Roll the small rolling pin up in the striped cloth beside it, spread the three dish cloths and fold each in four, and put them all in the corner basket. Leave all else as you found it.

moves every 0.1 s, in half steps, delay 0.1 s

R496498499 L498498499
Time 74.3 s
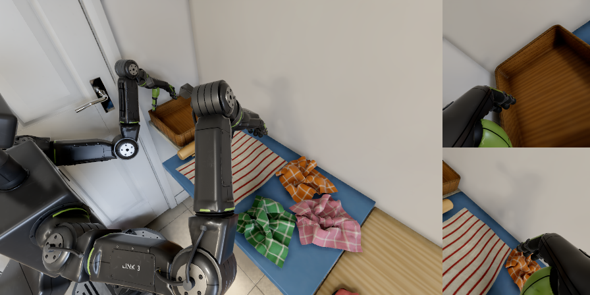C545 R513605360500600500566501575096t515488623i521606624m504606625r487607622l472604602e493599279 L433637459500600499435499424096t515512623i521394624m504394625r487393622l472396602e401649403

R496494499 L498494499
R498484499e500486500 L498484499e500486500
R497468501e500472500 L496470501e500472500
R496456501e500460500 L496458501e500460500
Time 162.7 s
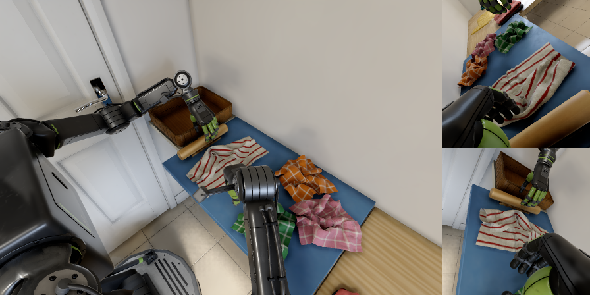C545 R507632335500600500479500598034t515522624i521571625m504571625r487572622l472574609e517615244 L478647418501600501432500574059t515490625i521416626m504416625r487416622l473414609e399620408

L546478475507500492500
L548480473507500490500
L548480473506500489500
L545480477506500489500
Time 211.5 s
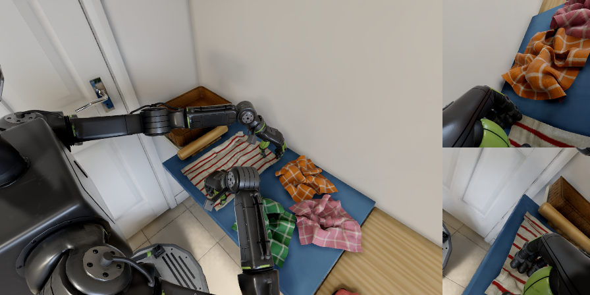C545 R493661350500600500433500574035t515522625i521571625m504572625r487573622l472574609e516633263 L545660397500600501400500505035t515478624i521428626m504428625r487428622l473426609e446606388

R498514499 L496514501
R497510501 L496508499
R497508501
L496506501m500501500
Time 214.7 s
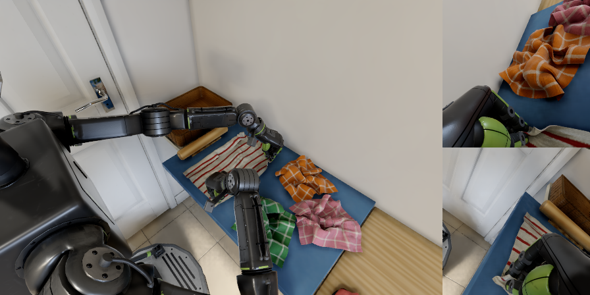C545 R493663350501600500433500574000t514539625i522551626m504551626r487547621l472548609e515634263 L545662397501600501400501505000t516462625i524450625m504453625r487453622l472451610e447606387

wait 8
R496496499 L496494501e497490510
R496482499 L493482502e493482521
R489466507 L488464511m500506497e488478532
R481454515 L481454515e481476540
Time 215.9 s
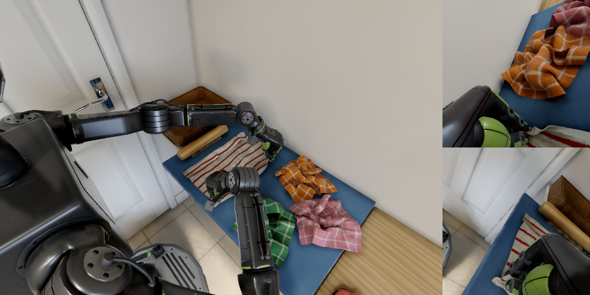C545 R493661350501600500433501574000t514540625i522552626m504551626r487547621l472548609e516634263 L545660397500600501400500505000t517462625i524451625m504453625r487453622l472451610e446604389

R475452519 L475452519e480472544
R477454520 L475456519
R482462517 L482462517
R488474511 L488474511
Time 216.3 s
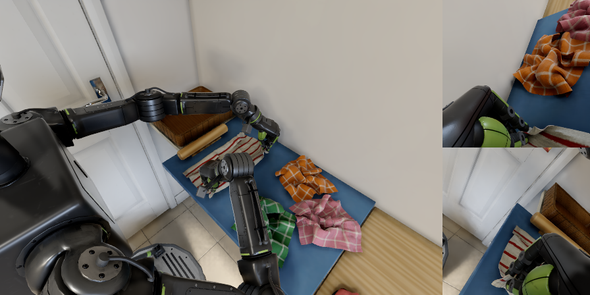C545 R489650354501600500433501574000t514540625i522552626m504551626r487547621l472548609e518631272 L540650402501600501400501504000t517462625i524450625m503454625r487453622l472451610e441598399

R492488506 L492486504
hold
R498498499
hold
R498496499 L496496501
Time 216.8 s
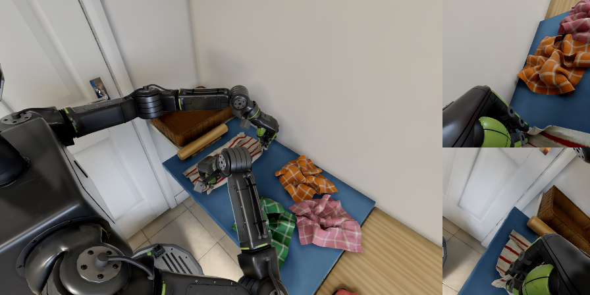C545 R488649355500600500433500574000t514540625i522552626m504551626r487547621l472548609e518630273 L540648402501600501400501505000t517462625i524450625m503454625r487453622l472451610e440598400

R492488506501500503500 L490488505501500498500
R486478512503500503500 L483478513500502494500
R479466519505500504500 L477468520501502492500
R474458523507500504500 L473460527501502490500
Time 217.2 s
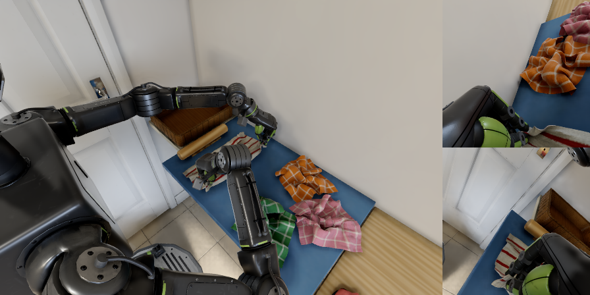C545 R487646357499600501433498574000t514540625i522552626m504551626r487547621l472548609e518630275 L538645404503600501400503505000t517462625i524450625m503454625r487453622l472451610e438597403

R473454525506500506500 L471454526502502488500
R473454525506498506500 L471454526502502488500
R475454526506500506500 L471456526501504490500
R475456526508500507500 L472456529501504490500
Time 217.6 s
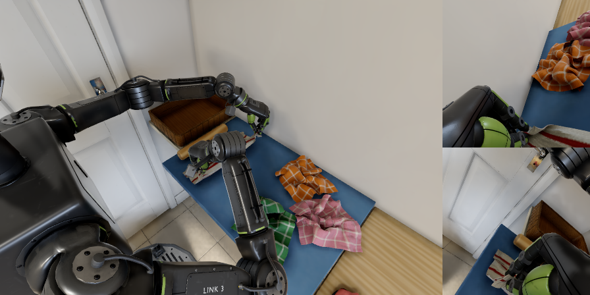C545 R481637363494600506433492573000t514540625i522552626m504551626r487547621l472548609e518628282 L533636410512599502401511507000t517462625i524450625m503454625r487453622l472451610e429596412

R473456525508500507500 L473456527501502490500e466486527
R474456523506500506500 L471456526501502490500
R474454523506500506500 L471456524501502490500
R476454524506502506500 L473454525501502490500
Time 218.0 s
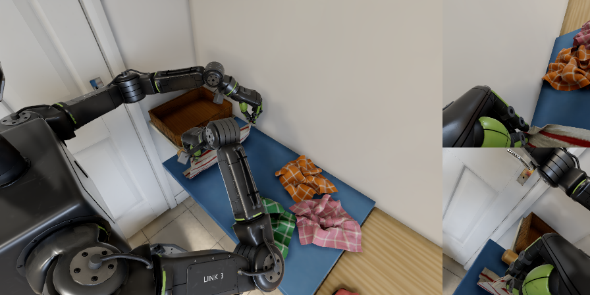C545 R475626369489599512434484573000t514540625i522552626m504551626r487547621l472548609e518626291 L526626416520598503402520509000t517462625i524450625m503454625r487453622l472451610e418593419

R476452522508504507500 L476454524503502490500
R477452520508504507500 L476454524503500490500
R477452520508504507500 L476452522501500492500
R477452520508504507500 L476452522501502492500
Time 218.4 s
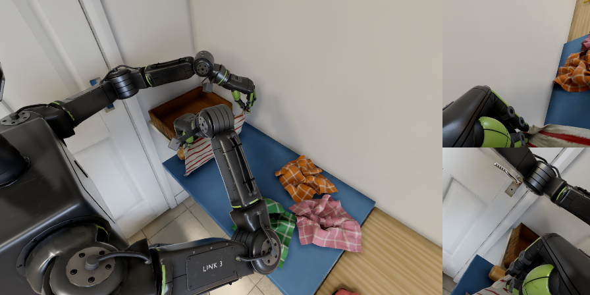C545 R470616375485597518437476574000t514540625i522552626m504551626r487547621l472548609e517623298 L521616422527596504404526510000t517462625i524450625m503454625r487453622l472451610e412591423

R477452520509504505500 L476452522501502492500
R477452520507504504500 L476452522501500492500
R477452520506504506500 L478452522502500492500
R479452519508504507500 L478452522502502492500e479486508
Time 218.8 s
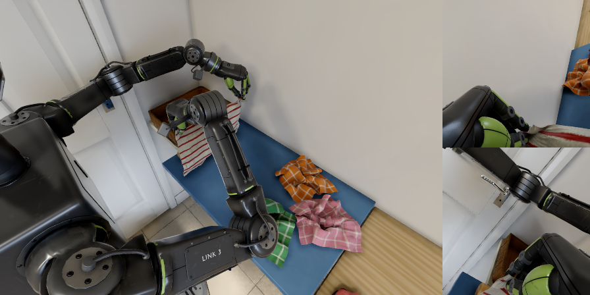C545 R466606380481595523440470574000t514540625i522552626m504551626r487547621l472548609e516618305 L517606427533594505406532511000t517462625i524450625m504454625r487453622l472451610e406589425

R480456517508504507500e500478519 L479456521502502492500e480484508
R481460515506502506500e509468511 L482460517500500494500
R484468512505502504500e510468507 L485468514500500494500
R489476507503502503500e507476504 L491478510
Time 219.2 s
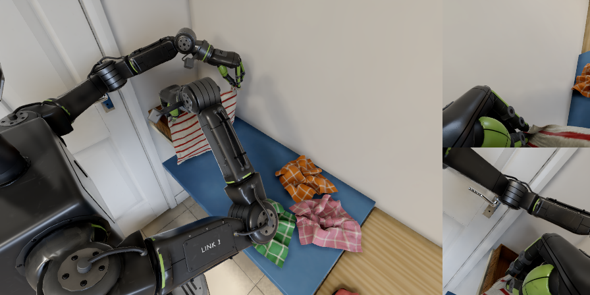C545 R462598384478593528443464574000t514540625i522552626m504551626r487547621l472548609e517612308 L513598431538592505408537512000t517462625i524450625m504454625r487453622l472451610e402586427

R493486502e504488501 L494488504
R497496497502500501500
R499500496
hold
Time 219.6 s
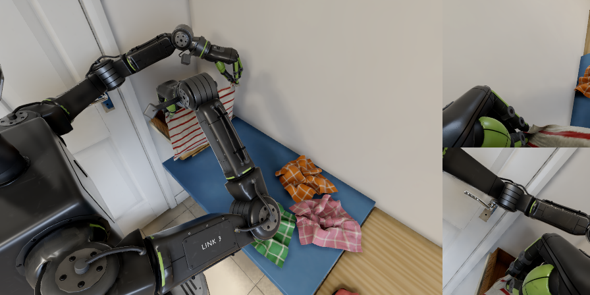C545 R461596385477593530444463574000t514540625i522552626m504551626r487547621l472548609e517611308 L512596432538592505408537512000t517462625i524450625m504454625r487453622l472451610e401586427

hold
hold
hold
hold
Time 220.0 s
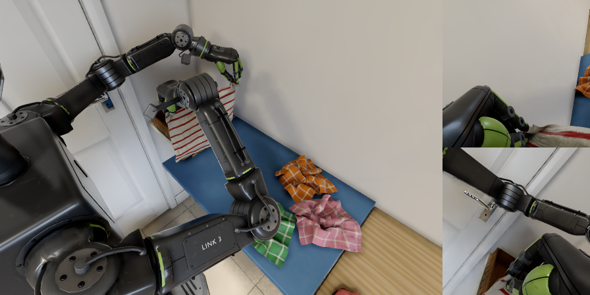C545 R461596385477593530444463574000t514540625i522552626m504551626r487547621l472548609e517611308 L512596432538592505408537512000t517462625i524450625m504454625r487453622l472451610e401586427

hold
hold
hold
hold
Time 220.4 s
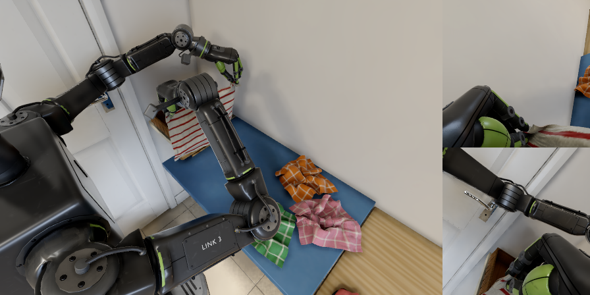C545 R461596385477593530444463574000t514540625i522552626m504551626r487547621l472548609e517611308 L512596432538592505408537512000t517462625i524450625m504454625r487453622l472451610e401586427

hold
hold
hold
hold
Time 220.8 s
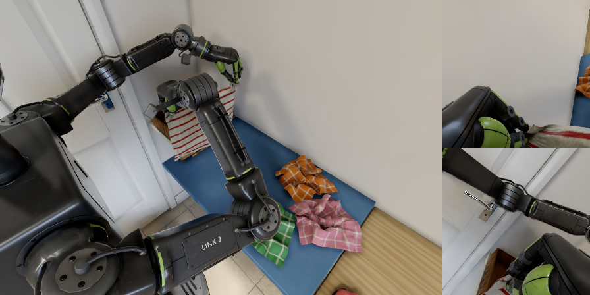C545 R461596385477593530444463574000t514540625i522552626m504551626r487547621l472548609e517611308 L512596432538592505408537512000t517462625i524450625m504454625r487453622l472451610e401586427

hold
hold
hold
hold
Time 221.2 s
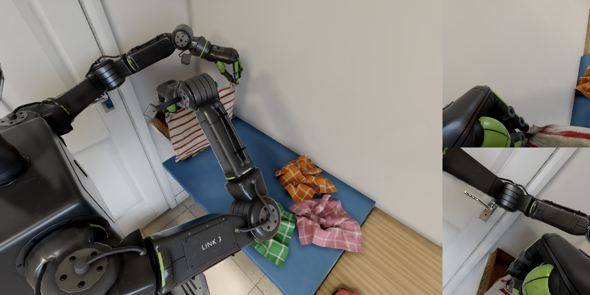C545 R461596385477593530444463574000t514540625i522552626m504551626r487547621l472548609e517611308 L512596432538592505408537512000t517462625i524450625m504454625r487453622l472451610e401586427

hold
hold
hold
hold
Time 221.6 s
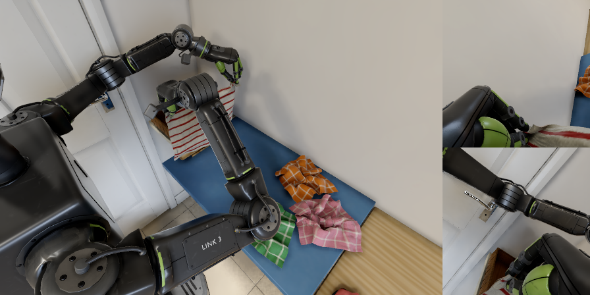C545 R461596385477593530444463574000t514540625i522552626m504551626r487547621l472548609e517611308 L512596432538592505408537512000t517462625i524450625m504454625r487453622l472451610e401586427

hold
hold
hold
hold
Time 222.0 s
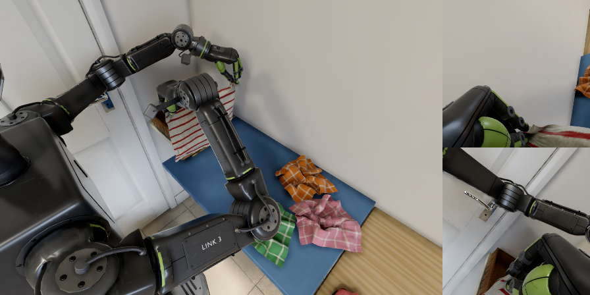C545 R461596385477593530444463574000t514540625i522552626m504551626r487547621l472548609e517611308 L512596432538592505408537512000t517462625i524450625m504454625r487453622l472451610e401586427

R499500496
R499510497497500497500 L503510499501500504500
R498522499493498496500 L502522501501498511500
R497534501490496493500 L502534501500496519500
R497542501488496490500 L502542501499496523500
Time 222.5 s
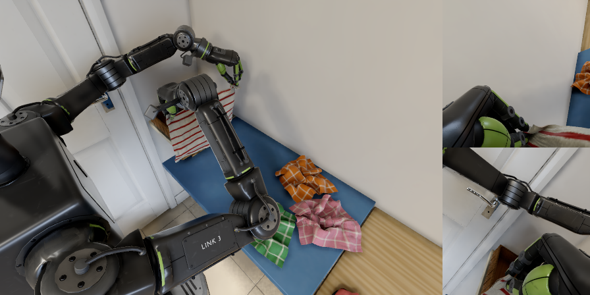C545 R461601385480595525442468575000t514540625i522552626m504551626r487547621l472548609e517611309 L512601433531595506405530511000t517462625i524450625m504454625r487453622l472451610e403586426

R501544496490496491500 L506544494498498520500
R506544489492496493500 L510542488500500515500
R511542485494496494500 L514540483499500510500
R515540480495496496500 L517538480498500508500
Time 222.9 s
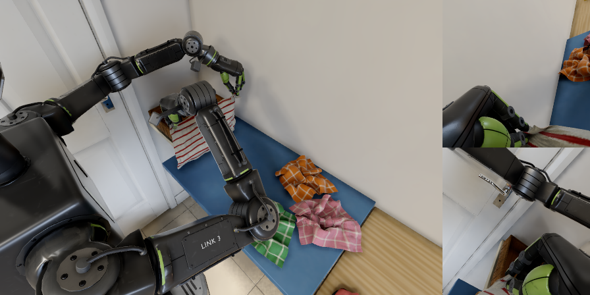C545 R462609384484597519438475575000t514540625i522552626m504551626r487547621l472548609e517612308 L513609431520598505403520510000t517462625i524450625m504454625r487453622l472451610e407586425

R518536476497498497500 L521536475498500506500
R521534473497500497500 L521534473501500504500
R523532474497498497500 L522532471501500503500
R521532473497498497500 L521530473501500503500
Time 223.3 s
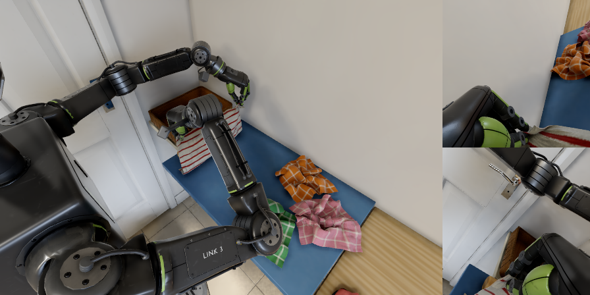C545 R467618379487598516436479574000t514540625i522552626m504551626r487547621l472548609e518618300 L518618426516599504402516510000t517462625i524450625m504454625r487453622l472451610e413589422

R521532473497498497500 L523532474501500504500
R521532473495500496500 L523532474
R523532474495500496500 L523532474499500502500e523506486
R521532473497498497500 L522530471499500504500
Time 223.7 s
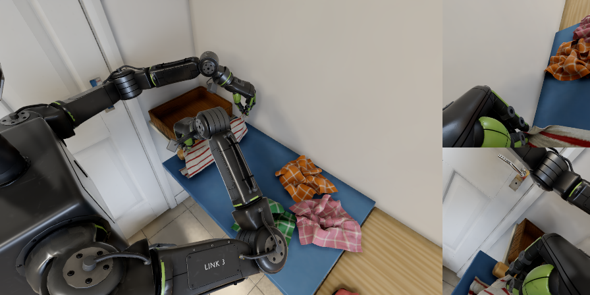C545 R471625374489598513436483574000t514540625i522552626m504551626r487547621l472548609e519620295 L522625421514599504401513510000t517462625i524450625m504454625r487453622l472451610e417591420

R521532473497498497500 L521530473501500504500
R521530473497498497500 L521530473501500503500
R521532475497498497500 L521532473501500503500
R521532475497500497500 L521532473501500504500
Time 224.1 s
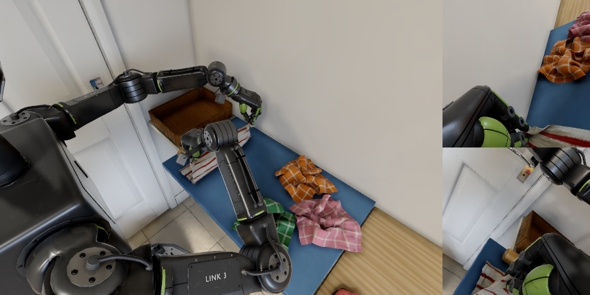C545 R477633368491599510434486574000t514540625i522552626m504551626r487547621l472548609e521624286 L528633415511599504401510510000t517462625i524450625m504454625r487453622l472451610e424594416

R521532475497500497500 L521530473
R523532474497498497500 L521530473499500504500
R521530473495498496500 L521530473
R521530475495500496500 L523530474501500504500
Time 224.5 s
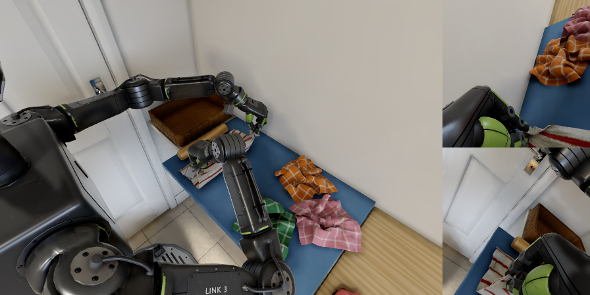C545 R481639363493599508433489573000t514540625i522552626m504551626r487547621l472548609e521625280 L532639410508600503401507510000t517462625i524450625m504454625r487453622l472451610e428595412

R521530475496500494500 L523530474
R521530473496500494500 L524528472501500503500
R521530473495500496500 L521528473501500504500
R523530474495500496500 L521528473501500504500
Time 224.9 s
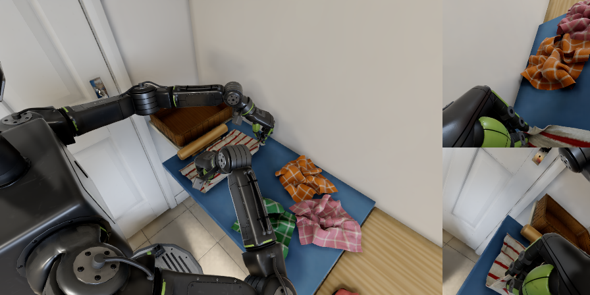C545 R487647357496600504433494574000t514540625i522552626m504551626r487547621l472548609e521626271 L538647404504600503401504510000t517462625i524450625m504454625r487453622l472451610e437598404

R522532476494500494500 L523530474501500504500
R521530475 L523530474
R521530473497500497500 L521528473501500503500
R521530473497500497500 L521526473
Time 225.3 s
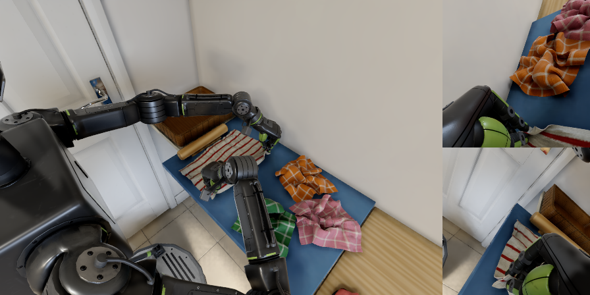C545 R492654351499600501433499574000t514540625i522552626m504551626r487547621l472548609e521627264 L543654399501600504400501510000t517462625i524450625m504454625r487453622l472451610e444600394

R518526476 L521522475
R517524480 L517520478
R514518483 L514516483
R508514488 L509512486
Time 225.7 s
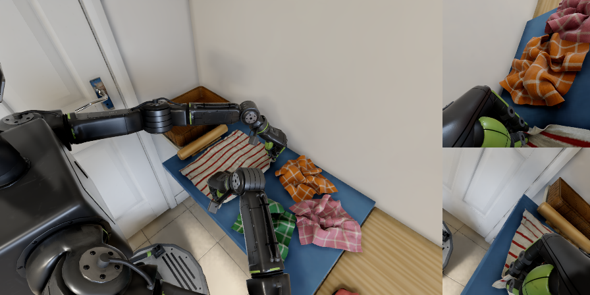C545 R496659347500600500432500574000t514540625i522552626m504551626r487547621l472548609e520627260 L548659394500600504401500510000t517462625i524450625m504454625r487453622l472451610e449601386

R504506493 L502504492
hold
hold
hold
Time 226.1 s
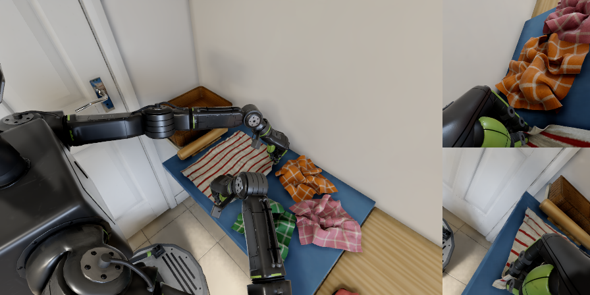C545 R497661345500600500432500574000t514540625i522552626m504551626r487547621l472548609e520627257 L549660393501600504400500510000t517462625i524450625m504454625r487453622l472451610e452600380

hold
hold
R496498501
hold
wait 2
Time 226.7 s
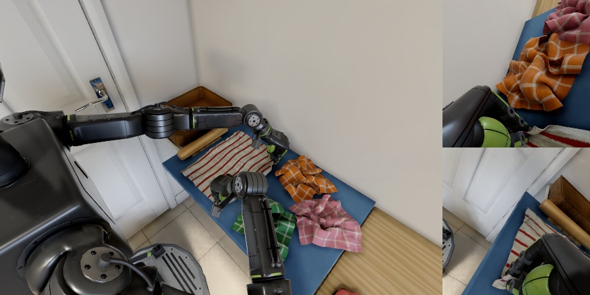C545 R497661346500600500432500574000t514540625i522552626m504551626r487547621l472548609e520627258 L549660393501600504400500510000t517462625i524450625m504454625r487453622l472451610e452600380

Rt503520492i498490496m501494497r500502501l500502500 Lt501477491i495511495m501502498r500498500l500499500
R498496499t502507497i498501499m500503499r500509501l499510501 L496494499t500491496i497501499m500492500r500492501l498492501
R498494499t501491499i499516501m500512500r499516501l499516501 Lt499507499i499487501m500485501r500482501l500485501
R496492499t501485500i499516500m500512500r500517500l500516500 L494492498t500514500i500484500m500483501r500485500l499481500
R496492501t501482500i500514499m500514499 L494492500t500516500i499483499m501486500r501491499l501488499
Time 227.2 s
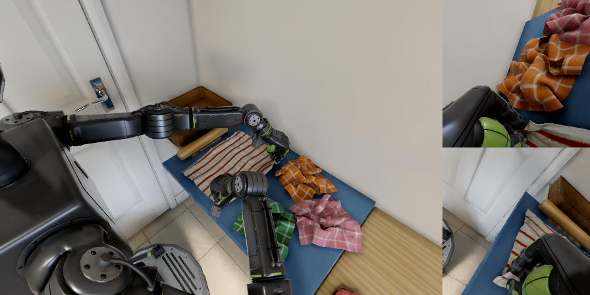C545 R497660345500600500432500574013t515534624i521564626m504561626r487562622l471563610e520627258 L549659393501600504400500510011t515466624i522440626m504441625r487438622l472437611e452600380

R497494501t500490500i500505499m500508499r501507499l501507499 L494494500t500509500i499491499m500491500r500493499l501494499
R497494501t500497501l501505499 L496494499m500495500l501497499
Rt500500501r500502500 L494494498i500501500
R498496499t500501500 Li500501500
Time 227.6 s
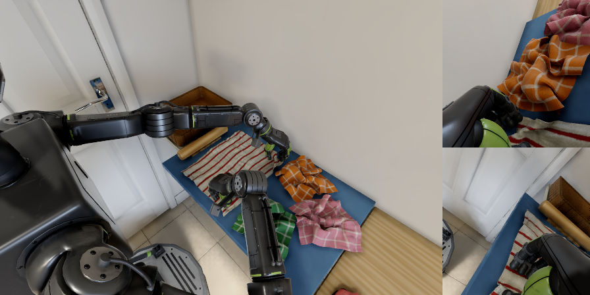C545 R497659346500600500432500574030t515524625i521569625m504569625r488568621l472570609e520626258 L549659393501600504400500510029t515475624i521431625m504432625r487432621l473430609e452600380

hold
hold
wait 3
R498484499t500496500i500503500m500503500r500504500l500504500 L492484499t500512500i500488500m500488500r500487500l500488500
R498470499 L487468500t500516500i500483500m500483500r500486501l500483500
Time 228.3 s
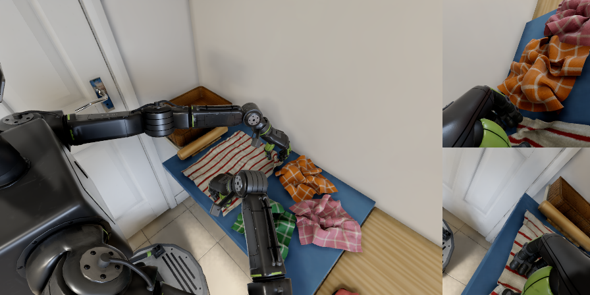C545 R497659346500600500432500574028t515525624i521569625m504569625r487569622l473571609e520626258 L549659393501600504400500510029t515475624i521432625m504432625r487432621l473429609e451600381

R498454499r500503500 L480452502500500500500r500486500
R498446499 L475446500500502500500r500493500e475476553
R503442497502502501500 L463448505497510501500t500503500e467468559
R508442494503504503500 L451456509496518501500e463476562
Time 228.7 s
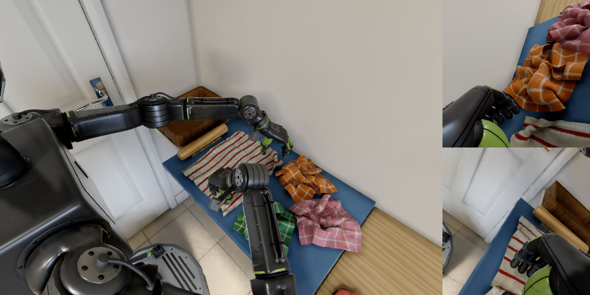C545 R497651345500600500432500574035t515522624i521572625m504572625r487572622l472575609e522623259 L546650393501600504401500510060t515490624i521415625m504415625r487416622l473413609e446598392

R511442491503504503500 L446460512495522503500r500499500
R511444491503504503500 L450460511496522501500
R509456492503502503500 L459468510496518501500
R506470494503502503500 L470478507497512501500
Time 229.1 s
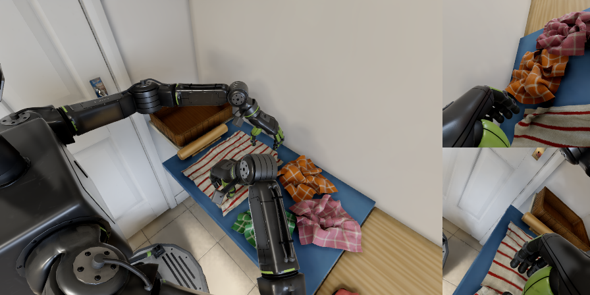C545 R500638344498600503435496576035t515522624i521572625m504572625r487572622l472575609e525618258 L535641395501600501404500526062t515492624i521415625m504415625r487414622l473412609e436593406

R505484497 L484488503
L494494500500502500500
R497498501
hold
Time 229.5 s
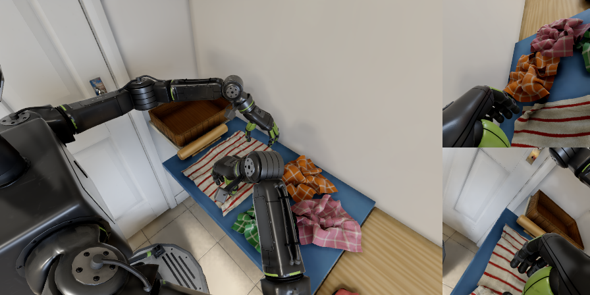C545 R501635343497600504436494576035t515522624i521572625m504572625r487572622l472575609e525617257 L533639396500600501405500530062t515492624i521415625m504415625r487414622l473412609e435593407

hold
L494500498498502499500
L487502496497506501500
L478502491497510503500e495518503
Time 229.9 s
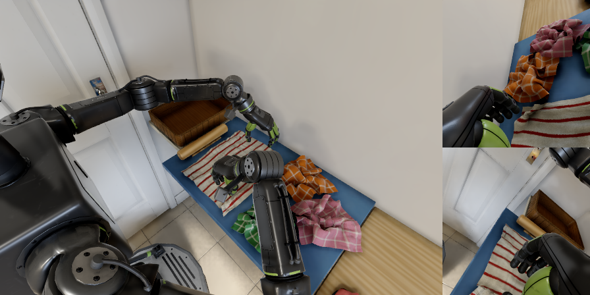C545 R501635344497600504436495576035t515522624i521572625m504572625r487572622l472575609e525617257 L532639395500600500405500531062t515492624i521415625m504415625r487414622l473412609e434594407

L468504490494514504500e490528505
L459504491494520504500e483536507
L449502494495524503500e479548508
L441500500493526502500e472554508
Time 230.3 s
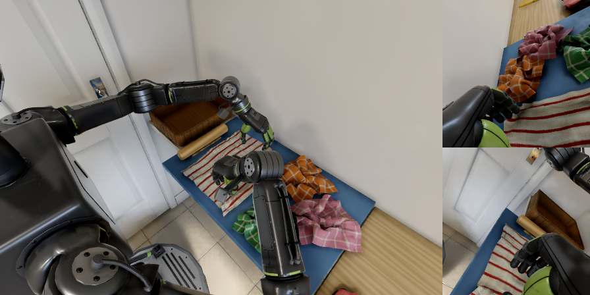C545 R501635344497600504436495576035t515522624i521572625m504572625r487572622l472575609e525617257 L525640393497600497410499543062t515492624i521415625m504415625r487414622l473412609e430602409

L433498512494526500500e468556509
L427498525496526499500e462556507
L419498537499524497500e461558504
L416498547499522497500e457554503
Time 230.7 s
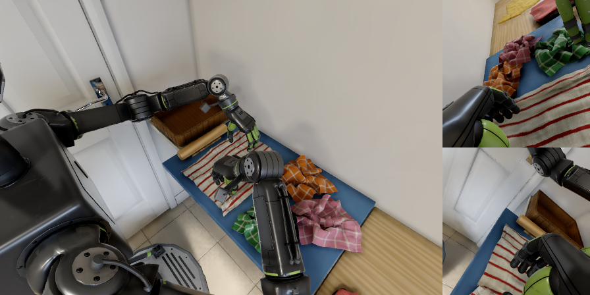C545 R501635344497600504436494576035t515522624i521572625m504572625r487572622l472575609e525617257 L511640397497600494419501559062t515492624i521415625m504415625r487414622l473412609e422614411

L412500552501520496500e455550502
L410502557503518497500e456546501
L413504556505514497500e458540499
L421506550504510499500e463534499
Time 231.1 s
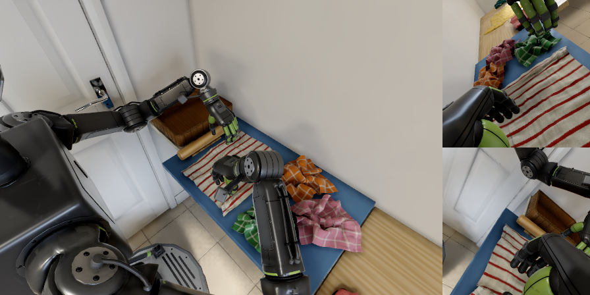C545 R501635344497600504436495576035t515522624i521572625m504572625r487572622l472575609e525617257 L492641408500600496428503570062t515492624i521415625m504415625r487414622l473412609e411625411

L430506543506508500500e467526498
L443504532504506499500e476520497
L462502521504504501500e484510499
L480502510e494504500
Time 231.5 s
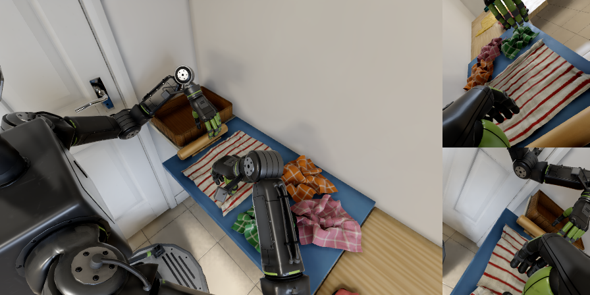C545 R501635344497600504436495576035t515522624i521572625m504572625r487572622l472575609e525617257 L479642417501600499432501573062t515492624i521415625m504415625r487414622l473412609e405629411

hold
hold
hold
hold
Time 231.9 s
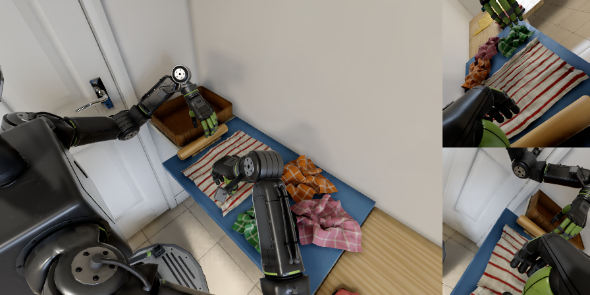C545 R501635344497600504436495576035t515522624i521572625m504572625r487572622l472575609e525617257 L477643418500600500433500574062t515492624i521415625m504415625r487414622l473412609e405630411

L498506499
L498516499e489502503
L496528499e481502507
L496536499e482506503
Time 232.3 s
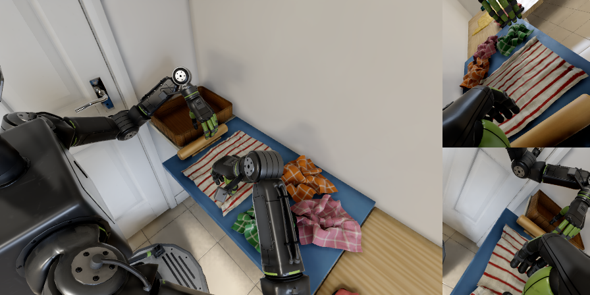C545 R501635344497600504436495576035t515522624i521572625m504572625r487572622l472575609e525617257 L477646418500600500433500574062t515492624i521415625m504415625r487414622l473412609e403630411

L498540499
L498538499
L498538499
L498536499
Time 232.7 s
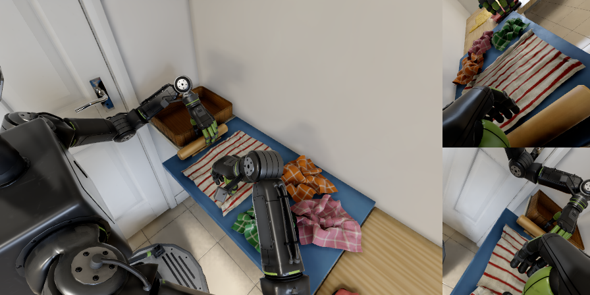C545 R501635344497600504436495576035t515522624i521572625m504572625r487572622l472575609e525617257 L477654418500600500433500574062t515492624i521415625m504415625r487414622l473412609e401632411

L498528499
L498518499
L501508498
L499502497
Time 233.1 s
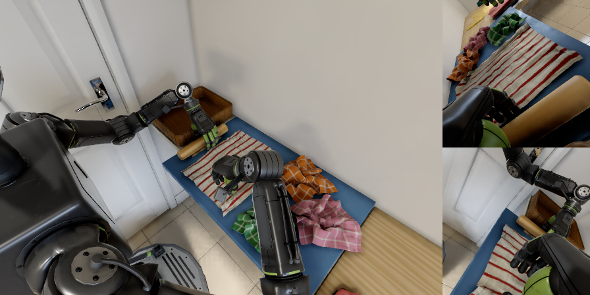C545 R501635344497600504436495576035t515522624i521572625m504572625r487572622l472575609e525617257 L477660418500600500432500574062t515492624i521415625m504415625r487414622l473412609e400634409

hold
hold
Lt500495500i500505500m500505500r500505500l500506500
hold
Lt500495500i500505500m500505500r500505500l500505500
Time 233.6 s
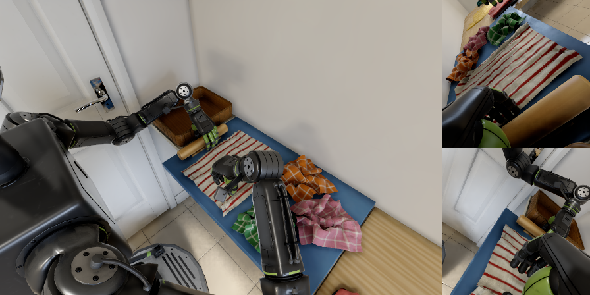C545 R501635344497600504436495576035t515522624i521572625m504572625r487572622l472575609e525617257 L477660418500600500432500574055t515489624i521419625m504418625r487418622l473417609e399634409

Lt500496500i500505500m500505500r500505500l500505500
Lt500496500i500505500m500505500r500505500l500505500
Lt500496500i500505500m500505500r500505500l500505500
Lt500496500i500505500m500505500r500505500l500505500
